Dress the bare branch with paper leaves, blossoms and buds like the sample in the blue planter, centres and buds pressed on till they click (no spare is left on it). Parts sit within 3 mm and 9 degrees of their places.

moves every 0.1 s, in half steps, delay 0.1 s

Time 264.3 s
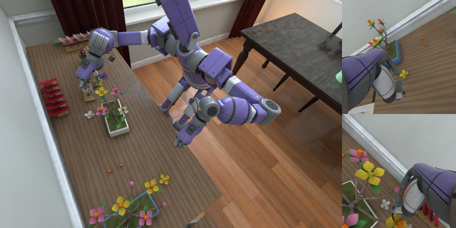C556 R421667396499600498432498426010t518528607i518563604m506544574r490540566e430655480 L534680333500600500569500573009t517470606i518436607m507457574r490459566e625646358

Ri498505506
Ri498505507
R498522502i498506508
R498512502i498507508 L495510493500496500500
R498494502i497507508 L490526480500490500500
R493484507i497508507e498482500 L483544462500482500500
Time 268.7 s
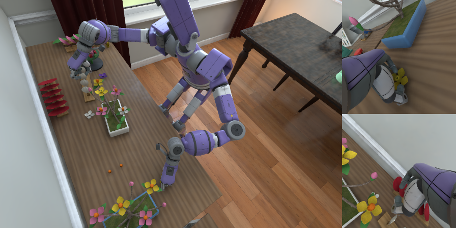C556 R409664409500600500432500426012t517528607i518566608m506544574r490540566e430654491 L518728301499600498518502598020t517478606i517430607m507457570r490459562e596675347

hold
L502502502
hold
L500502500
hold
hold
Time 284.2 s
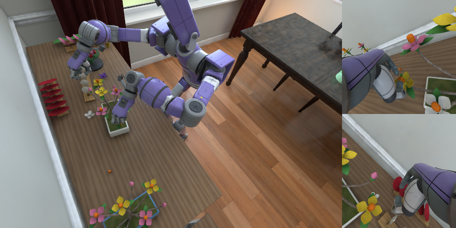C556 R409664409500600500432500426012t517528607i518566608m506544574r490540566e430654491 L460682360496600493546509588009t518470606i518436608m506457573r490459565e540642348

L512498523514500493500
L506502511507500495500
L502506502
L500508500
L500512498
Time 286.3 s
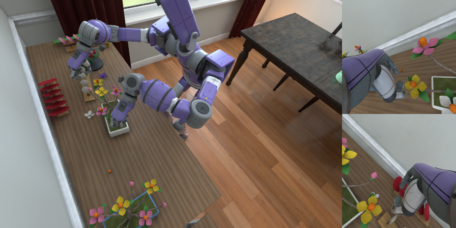C556 R409664409500600500432500426012t517528607i518566608m506544574r490540566e430654492 L462678351499600498555502584010t518470606i517434609m506457574r490460566e545641346

L486540407497518504500e529526488
L484548409498518502500e520530492
L481556411497518504500e515532495
L482562417497518504500e509532498
L481566421497520504500
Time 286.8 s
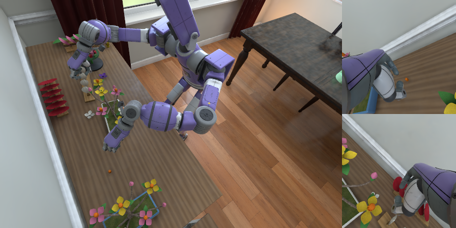C556 R409664409500600500432500426012t517528607i518566608m506544574r490540566e430654491 L457691327497600497568505573009t518470606i518435608m506457574r490460566e551647343

L480572427497520504500
L481578435497520504500
L483582443497520504500
L486576458497518504500
L491564476497516504500
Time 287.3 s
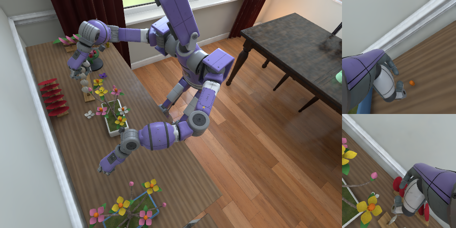C556 R409664409500600500432500426012t517528607i518566608m506544574r490540566e430654491 L453711308494600496580507559009t518470606i518435608m506457574r490460566e548658345

L496542491
L498520498500504502500
hold
hold
hold
L490514508
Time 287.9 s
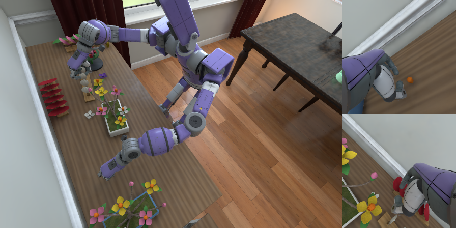C556 R409664409500600500432500426012t517528607i518566608m506544574r490540566e430654491 L452718306492600495584509554009t518470606i518435608m506457574r490460566e546663347

L481530514
L483538513
L493536507e486508507
L500528502e493506505
L500520502
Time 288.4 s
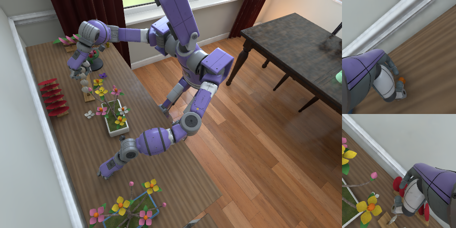C556 R409664409500600500432500426012t517528607i518566608m506544574r490540566e430654491 L449726308493600495584509554009t518470606i518435608m506457574r490460566e542666349

L500512500
hold
L500502500
Li501503500
Lt500497500i501505500
hold
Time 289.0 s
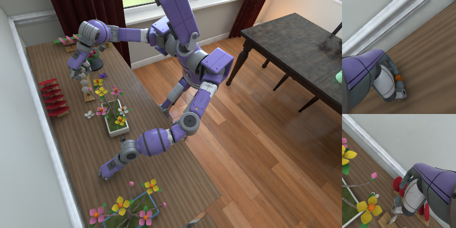C556 R409664409500600500432500426012t517528607i518566608m506544574r490540566e430654491 L449728309492600495584509554009t518470606i518436608m506457574r490460566e541667350

Lt500499500i500501500
Lt500498499i500502499m500500499r500500499
Lt500496498i500504498m500500497r500500497
hold
Lt500496498i501505498m500500497r500500497
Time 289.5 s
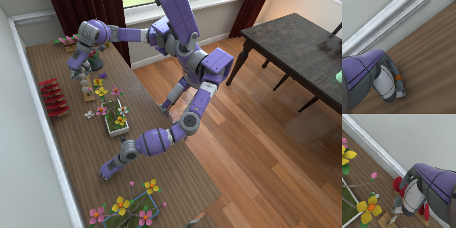C556 R409664409500600500432500426012t517528607i518566608m506544574r490540566e430654492 L449728309492600495584509554004t518467606i518440607m506457573r490460565e541667350

Lm500500497r500500497
Lm500500497
Lm500500497r500500497
L500494500t500497499i500504499m500500497
L500472502i500503499m500500497r500499497
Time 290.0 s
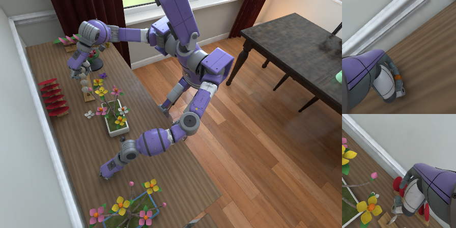C556 R409664409500600500432500426012t517528607i518566608m506544574r490540566e430654492 L449728309492600495584509554003t518466605i519441607m506457568r490459560e541667350

L499446504500502500500t500498500
L498422512500506500500m500499499r500499499
L497404524500506500500t500499500i500502499m500499501r500499501
L495398536500506500500m500500502r500500502e515448485
L495402544500508498500t500499500i500501500m500500503r500501503e515446489
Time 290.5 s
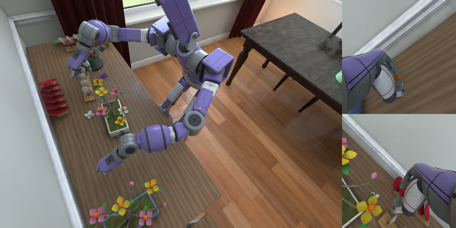C556 R409664409500600500432500426012t517528607i518566608m506544574r490540566e430654491 L448712311492600495585509551004t517467606i518441608m506456565r490458558e545660347

L493408554500508498500m500500503r500501503
L492412560500506500500t500499499m500500503
L491416565502506500500r500500502
L490422569502508498500t500500499i500501499m500500502
L488424577500508500500m500500502r500500502
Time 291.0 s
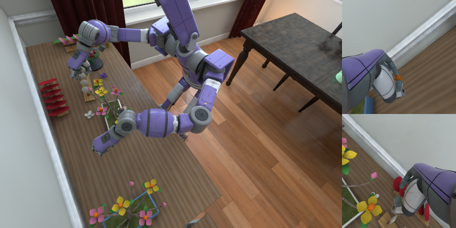C556 R409664409500600500432500426012t517528607i518566608m506544574r490540566e430654491 L447688326492600496588509546004t517467606i518440608m507456570r490459562e547648345

L488428579500506500500t500499500e488460508
L488432579500506500500t501497499i501503498m499500500r500500499e479454512
L487436583500508498500t501495498i501505498m500500497r500500497
L486438589502508498500
L486444591502506500500m500500497r500500497
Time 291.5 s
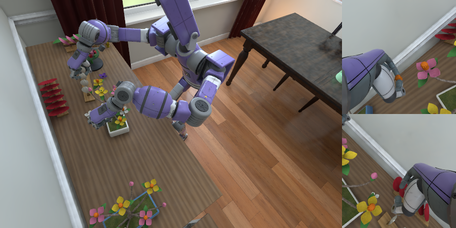C556 R409664409500600500432500426012t517528607i518566608m506544574r490540566e430654491 L443668348492600496591509540003t518467606i519441607m506456570r490459562e543637347

L483448593500506500500t500497499i500503499m500500497r500499497
L483454593500508500500m500500497
L483462593500508500500t500498499i500502499m500499498e465468530
L484476587500508500500t500499499m500500501r500500501e467470530
L487494565500506500500t500499500i500501500m500500502r500501502e475488521
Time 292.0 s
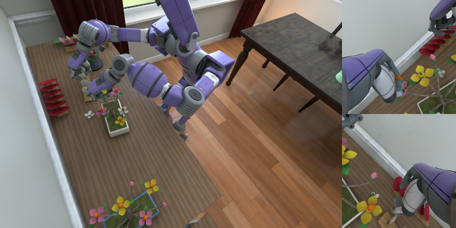C556 R409664409500600500432500426012t517528607i518566608m506544574r490540566e430654492 L439655373492600497594509534003t518467606i518441608m506456565r490458558e534629354

L492510541502506500500m500500503r500501503e483502511
L496510518m500500503r500501503e493504503
Lt500500499m500500503e498504500
L500500500500500500500i500501499m500500503r500500502
Lr500500502
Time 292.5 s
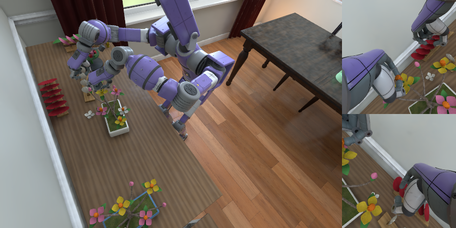C556 R409664409500600500432500426012t517528607i518566608m506544574r490540566e430654491 L437655383491600498595509530004t518467606i518441608m506456569r490459562e530628357

R500500500 Lt500499500
L500506500t500497499i501503498r500500499
L500510500502500500500t500496499i501505498m500500497r500500497
L500512500i501504498
L500512500m500500497r500500497
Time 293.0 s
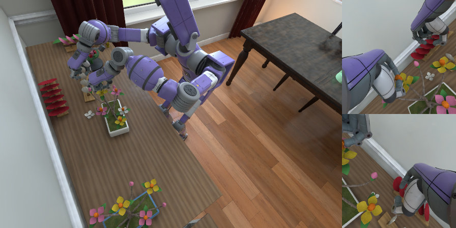C556 R409664409500600500432500426012t517528607i518566608m506544574r490540566e430654491 L437656383492600498595509530003t518467606i519441607m506456570r490459562e530629357

L500510500t500497499i500503499m500500497r500499498
L500508500t500498499i500502499
Lm500500499
Lm500500501
Lt500499500m500500502r500500501
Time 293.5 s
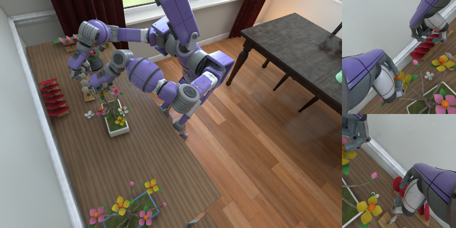C556 R409664409500600500432500426012t517528607i518566608m506544574r490540566e430654491 L437659383491600498595509530003t518466606i518441608m506456566r490458559e530630356

Lm500500502r500500502
Li500501500
Lt500499500m500500499r500500499
Lt500500499i500499500
Lt500501500
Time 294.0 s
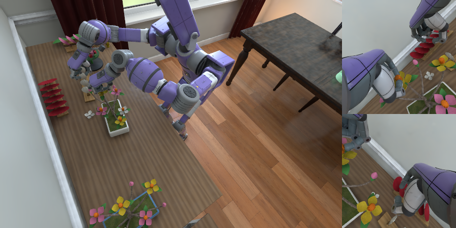C556 R409664409500600500432500426012t517528607i518566608m506544574r490540566e430654491 L437659383491600498595509530004t517467607i518440608m507456568r490458561e530630356

Lt500502500i500498499
Lt500503501i500498500
Lt500502500i500498500
Li500498500m500500502r500501502
L500498500m500500505r500501504
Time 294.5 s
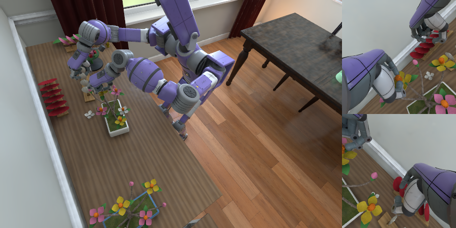C556 R409664409500600500432500426012t517528607i518566608m506544574r490540566e430654491 L437659383491600498595509530008t517470607i518438608m507456567r490459559e530630356

L500484500m500500506r500501505
L502470500r500500504
L516476503502500490500m500500502r500500503
L527492506504500482500m500500501
L520500504503500486500
